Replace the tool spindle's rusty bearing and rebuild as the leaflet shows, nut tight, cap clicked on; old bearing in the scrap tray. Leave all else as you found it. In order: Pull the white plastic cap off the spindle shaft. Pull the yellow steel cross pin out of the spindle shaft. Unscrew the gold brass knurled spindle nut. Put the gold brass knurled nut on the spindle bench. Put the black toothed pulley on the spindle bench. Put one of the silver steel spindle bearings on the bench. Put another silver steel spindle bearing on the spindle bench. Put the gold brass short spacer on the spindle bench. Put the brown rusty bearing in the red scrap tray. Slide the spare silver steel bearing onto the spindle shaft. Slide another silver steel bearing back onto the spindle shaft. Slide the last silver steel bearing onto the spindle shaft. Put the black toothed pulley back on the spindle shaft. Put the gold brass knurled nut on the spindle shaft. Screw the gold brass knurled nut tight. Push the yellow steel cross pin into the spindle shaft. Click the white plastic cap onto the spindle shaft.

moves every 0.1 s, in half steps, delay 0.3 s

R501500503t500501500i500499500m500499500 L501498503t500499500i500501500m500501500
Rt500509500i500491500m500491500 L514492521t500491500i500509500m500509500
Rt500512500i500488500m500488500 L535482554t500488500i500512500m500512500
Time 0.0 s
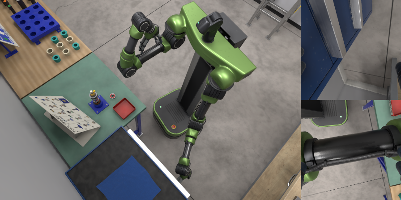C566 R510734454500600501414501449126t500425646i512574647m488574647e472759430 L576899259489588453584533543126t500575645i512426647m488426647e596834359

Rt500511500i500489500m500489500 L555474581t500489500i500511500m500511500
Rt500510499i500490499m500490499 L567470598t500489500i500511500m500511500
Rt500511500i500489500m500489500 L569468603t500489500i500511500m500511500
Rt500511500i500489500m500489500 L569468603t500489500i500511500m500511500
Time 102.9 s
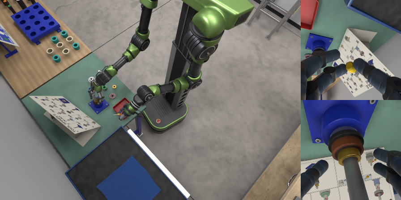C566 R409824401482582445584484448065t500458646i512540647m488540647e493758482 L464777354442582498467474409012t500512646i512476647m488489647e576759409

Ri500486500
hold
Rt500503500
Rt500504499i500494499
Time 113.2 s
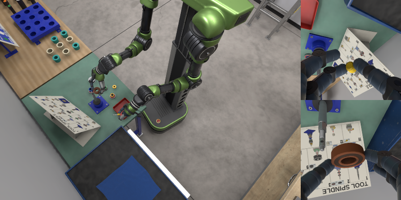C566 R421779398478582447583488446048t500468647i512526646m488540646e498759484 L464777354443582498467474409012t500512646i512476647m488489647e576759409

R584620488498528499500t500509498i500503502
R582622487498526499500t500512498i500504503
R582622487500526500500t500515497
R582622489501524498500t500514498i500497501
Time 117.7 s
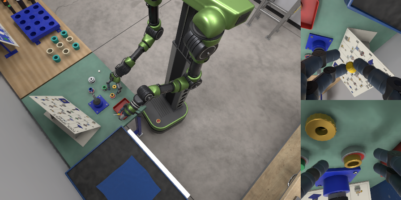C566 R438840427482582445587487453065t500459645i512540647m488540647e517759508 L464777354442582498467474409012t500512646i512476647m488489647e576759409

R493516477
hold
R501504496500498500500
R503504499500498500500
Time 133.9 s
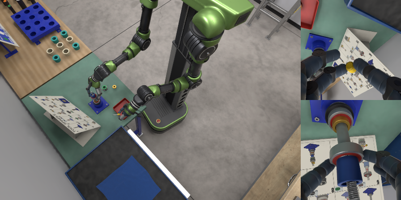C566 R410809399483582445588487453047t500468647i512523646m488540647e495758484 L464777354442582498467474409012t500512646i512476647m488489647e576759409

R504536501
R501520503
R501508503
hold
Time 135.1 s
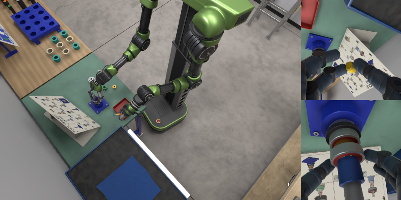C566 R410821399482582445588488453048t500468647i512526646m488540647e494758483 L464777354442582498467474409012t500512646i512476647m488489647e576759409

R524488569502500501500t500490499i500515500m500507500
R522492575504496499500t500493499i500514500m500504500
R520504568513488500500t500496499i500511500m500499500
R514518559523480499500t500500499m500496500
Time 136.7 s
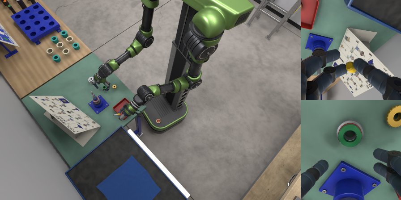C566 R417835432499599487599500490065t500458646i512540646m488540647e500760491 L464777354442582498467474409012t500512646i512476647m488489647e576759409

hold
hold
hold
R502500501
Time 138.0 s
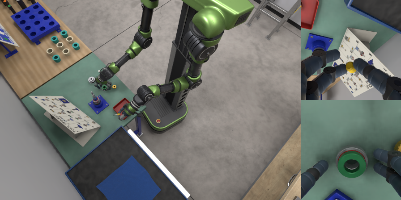C566 R418845437500600501600500502065t500458646i512540646m488540647e498759489 L464777354443582498467474409012t500512646i512476647m488489647e576759409

hold
Rt500504500i500496501m500496500
Rt500512500i500488501m500488500
Ri500488500
Rt500512500i500488500m500488500
Rt500503499i500498499m500498499
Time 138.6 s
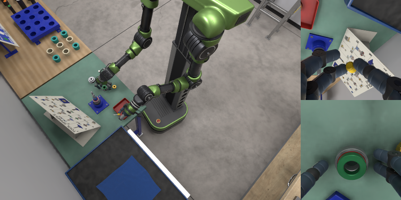C566 R418846437500600500600500502065t500458646i512540646m488540647e497759489 L464777354442582498467474409012t500512646i512476647m488489647e576759409

Rt500507498i500495499m500495499
Rt500511497i500492498m500493498
Rt500513497i500489498m500491498
R502496501t500512497i500489498m500490498
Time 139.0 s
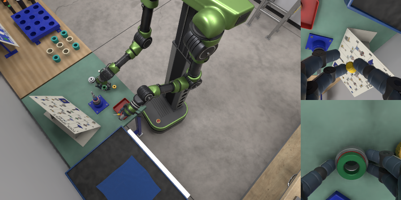C566 R418846437500600500600500502042t500470646i512529647m488529646e497759489 L464777354442582498467474409012t500512646i512476647m488489647e576759409

R500480500t500512497i500488498
R501460498m500490498
R498428487
R496402473
R493384464
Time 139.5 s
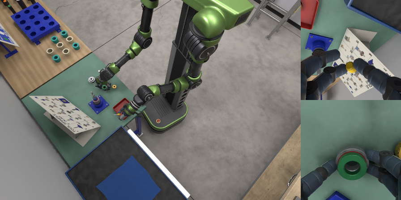C566 R418846437500600500600500502038t500473645i512528646m488528646e497759489 L464777354442582498467474409012t500512646i512476647m488489647e576759409

R491376457
R490372453500500500500
R490370453
R491370451
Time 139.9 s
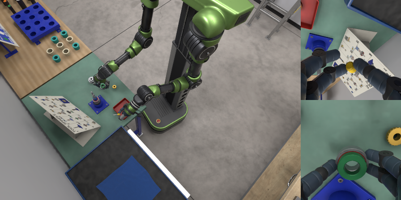C566 R417832433500600500600500502038t500473645i512528647m488528646e498759489 L464777354442582498467474409012t500512646i512476647m488489647e576759409

R490372453
R489372450
R490372448
R489374444
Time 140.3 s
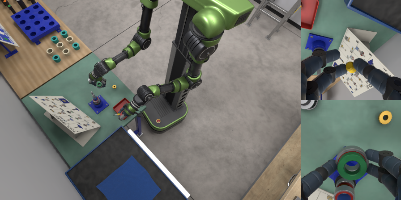C566 R415811425500600500600500502038t500473645i512528647m488528646e495759485 L464777354443582498467474409012t500512646i512476647m488489647e576759409

R487382437
R484414425
R483452417
R486494428
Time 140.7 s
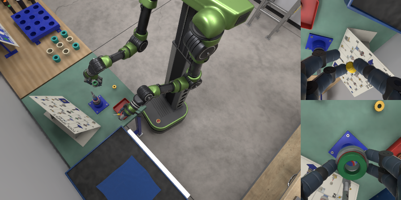C566 R413791417500600500600500502038t500473645i512528647m488528646e489756477 L464777354442582498467474409012t500512646i512476647m488489647e576759409

R490520448
R494524473
hold
hold
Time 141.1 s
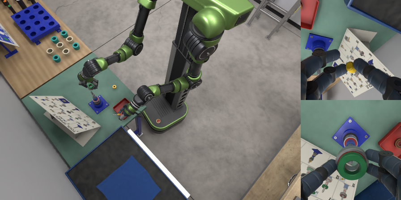C566 R410781404500600501600500502038t500473645i512528647m488528646e481751467 L464777354443582498467474409012t500512646i512476647m488489647e577759409

hold
hold
R502498501
hold
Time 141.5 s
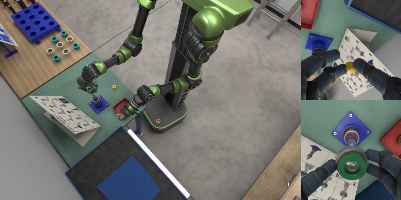C566 R409784401500600501600500501038t500473645i512528647m488528646e480750465 L464777354442582498467474409012t500512646i512476647m488489647e577759409

hold
hold
R504496501
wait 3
R499510502
R499524502
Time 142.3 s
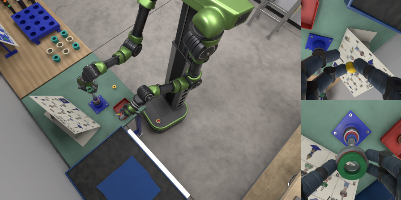C566 R409784400500600500600500502038t500473645i512528647m488528646e481750465 L464777354442582498467474409012t500512646i512476647m488489647e577759409

R499536504
R501542503
R501550503
R501560503
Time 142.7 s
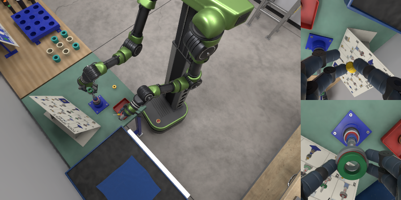C566 R409786400500600500600500502038t500473645i512528647m488528646e481750465 L464777354442582498467474409012t500512646i512476647m488489647e577759409

R501570503
R501574503
R502572501
R502566501
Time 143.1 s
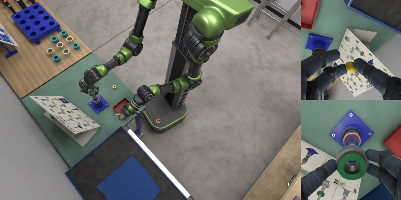C566 R409794400500600501600500502038t500473645i512528647m488528646e482751466 L464777354442582498467474409012t500512646i512476647m488489647e577759409

R502552501497500501500
R501538503
R502522501
R502510501
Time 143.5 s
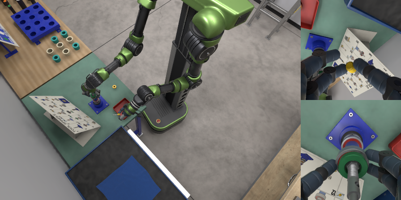C566 R409807400500600501600500502038t500473645i512528647m488528646e482751466 L464777354442582498467474409012t500512646i512476647m488489647e577759409

R502502501500500500500t500511497i500488496m500490497
hold
hold
R500500500t500508499i500491498m500492499
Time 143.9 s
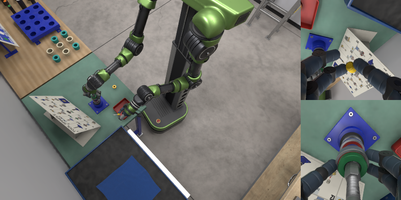C566 R409811401500600500600500501038t500473645i512528647m488528646e482751467 L464777354442582498467474409012t500512646i512476647m488489647e576759409

Rt500503500i500497500m500498500
Rt500499500i500501500m500501500
R502494501t500498500i500502500m500502500
R502472507t500497500i500503500m500503500
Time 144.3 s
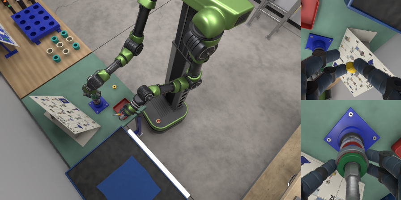C566 R409811401500600500600500501039t500472645i512528646m488528646e482751467 L464777354442582498467474409012t500512646i512476647m488489647e577759409

R505452518t500496500i500504500m500504500
R510454554t500489500i500510500m500510500
R514472591i500509500
R507504618
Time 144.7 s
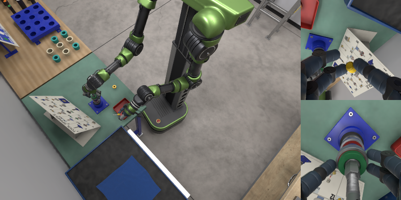C566 R409809401500600500600500502044t500470645i512531647m488530646e482751467 L464777354443582498467474409012t500512646i512476647m488489647e576759409

R492530628
R472554623i500501500
R459570617t500499500
R450580608
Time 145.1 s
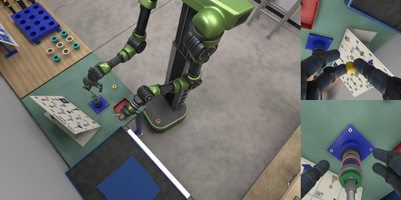C566 R411805412500600500600500501061t500460645i512539647m488538646e487755475 L464777354442582498467474409012t500512646i512476647m488489647e577759409

R445586602
R442586599
R440588598
R441588596
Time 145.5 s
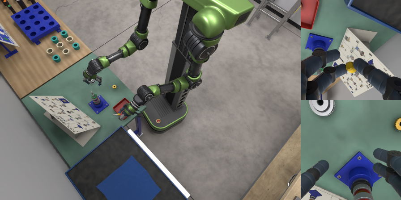C566 R404817433501600500600499502064t500459645i512540647m488539646e491758484 L464777354442582498467474409012t500512646i512476647m488489647e576759409

R443582591
R459558567
hold
R493510515
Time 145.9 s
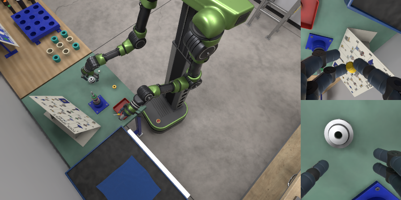C566 R394831449501600500600499502064t500459645i512540647m488539646e487757487 L464777354442582498467474409012t500512646i512476647m488489647e576759409

hold
hold
hold
R501514498
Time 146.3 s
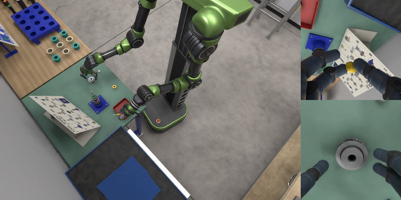C566 R390837455500600500600500502064t500459645i512540647m488539646e484757487 L464777354443582498467474409012t500512646i512476647m488489647e576759409

R501530498
R501540498
R503542499
R503528499
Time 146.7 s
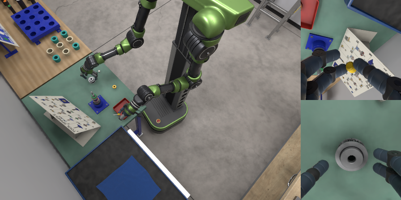C566 R390838455500600500600500501064t500459645i512540647m488539646e484757487 L464777354442582498467474409012t500512646i512476647m488489647e577759409

hold
R502504501
hold
hold
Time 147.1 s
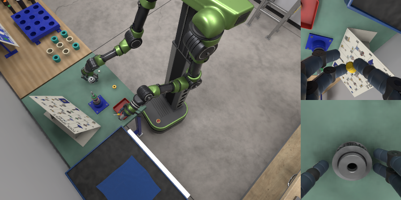C566 R390845455500600500600500501064t500459645i512540647m488539646e481756486 L464777354443582498467474409012t500512646i512476647m488489647e576759409

hold
Rt500508500i500492500m500492500
Rt500512500i500488500m500488500
Rt500512500i500488500m500488500
Rt500502500i500498500m500499500
Rt500504499i500497499m500498499
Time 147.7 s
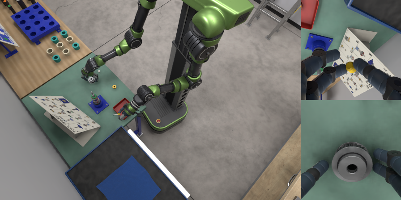C566 R390845455500600500600500502062t500460645i512539647m488539646e481756486 L464777354442582498467474409012t500512646i512476647m488489647e576759409

Rt500509497i500493498m500494498
Rt500513497i500491498m500491498
Rt500511497i500491498
R502488501t500513497i500489498m500489498
R502470501
R506444487501500503500
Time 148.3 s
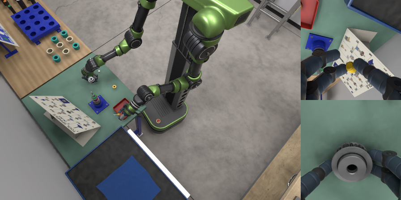C566 R390845455500600500600500501047t500468645i512533647m488532646e481756486 L464777354443582498467474409012t500512646i512476647m488489647e576759409

R515420467
R522402446
R528392435
R530388428
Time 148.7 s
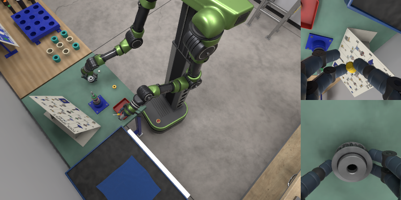C566 R390840454500600500600500501047t500468645i512532647m488531646e482756487 L464777354443582498467474409012t500512646i512476647m488489647e577759409

R531386426
R531388424
R529388423
R529388423
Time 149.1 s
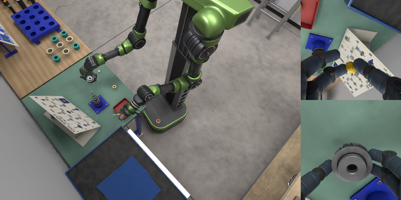C566 R393826445499600500600501501047t500468645i512532647m488531646e487757486 L464777354443582498467474409012t500512646i512476647m488489647e577759409

R529386423
R531388424
R532390422
R533392418
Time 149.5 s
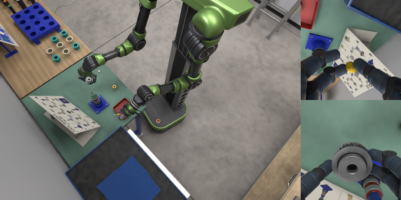C566 R398806431499600500600501501047t500468645i512532647m488531646e487757482 L464777354443582498467474409012t500512646i512476647m488489647e576759409

R534394416
R535412413
R536440409499500497500
R533476418
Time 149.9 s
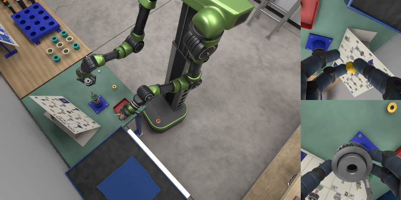C566 R403788418499600500600501501047t500468645i512532647m488531646e483754476 L464777354443582498467474409012t500512646i512476647m488489647e577759409

R526510439
R516524465
R509520484
hold
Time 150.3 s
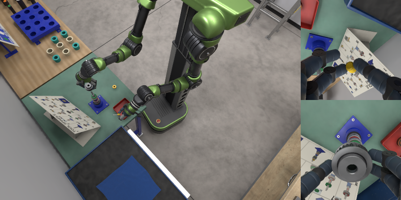C566 R408780404500600500600500501047t500468645i512532647m488531646e480751466 L464777354443582498467474409012t500512646i512476647m488489647e577759409

hold
hold
hold
R501508503
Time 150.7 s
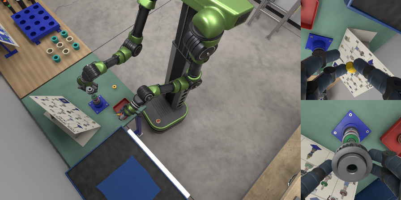C566 R410783400500600500600500501047t500468645i512532647m488531646e481750464 L464777354442582498467474409012t500512646i512476647m488489647e577759409

R499522502
R499534502
R499540502
R501552503
R501560503
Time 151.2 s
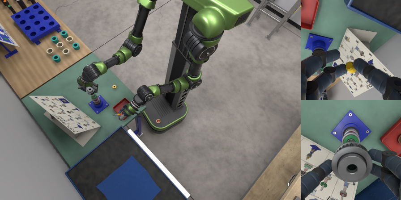C566 R410784400500600500600500501047t500468645i512532647m488531646e481750465 L464777354442582498467474409012t500512646i512476647m488489647e577759409

R503564503
R501560503
R501550503
R502538501
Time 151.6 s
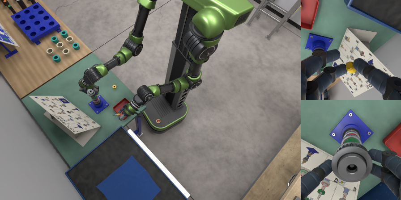C566 R409793400500600500600500501047t500468645i512532647m488531646e482751466 L464777354442582498467474409012t500512646i512476647m488489647e577759409

R502522501
hold
hold
hold
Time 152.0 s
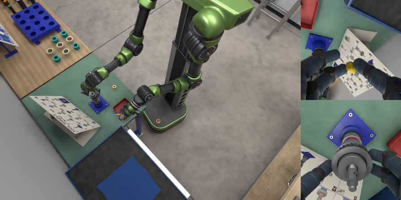C566 R409803400500600500600500501047t500468645i512532647m488531646e482751467 L464777354442582498467474409012t500512646i512476647m488489647e577759409

R502500501t500509498i500491498m500492499
Rt500503500i500497500m500497500
Rt500499500i500501500m500501500
Rt500498500i500502500m500502500
R502498501t500497500i500503500m500503500
R501492503t500496500i500504500m500504500
R502470507t500493500i500506500m500506500
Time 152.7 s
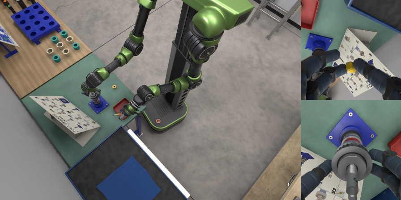C566 R409804400500600500600500501050t500466645i512534647m488533646e482751467 L464777354442582498467474409012t500512646i512476647m488489647e577759409

R503450518
R505452550500504500500i500503500m500504500
R508474585500508500500
R521514608500512500500
R537550611500514500500
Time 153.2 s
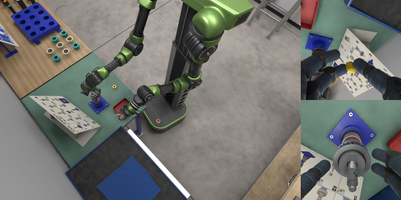C566 R409801401500600500600500501061t500461645i512539647m488538646e483752467 L464777354442582498467474409012t500512646i512476647m488489647e577759409

R554580600500516500500
R562596586500516500500
R569606571500516500500
R571612565502516501500
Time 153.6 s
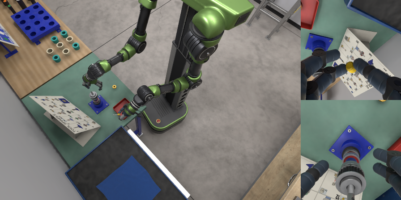C566 R412801415500600500600500496064t500459645i512540647m488540646e489756477 L464777354442582498467474409012t500512646i512476647m488489647e577759409

R573614560502516501500
R573614560500516500500
R573616560500516500500
R570608557500514500500
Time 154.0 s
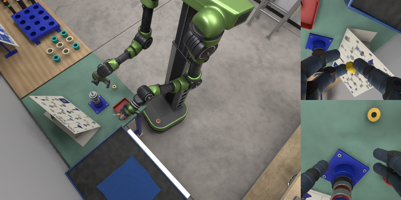C566 R423817428500600500599500487064t500459645i512540647m488540646e499759488 L464777354442582498467474409012t500512646i512476647m488489647e576759409

R552578540500510500500
R529542522
R511516510
hold
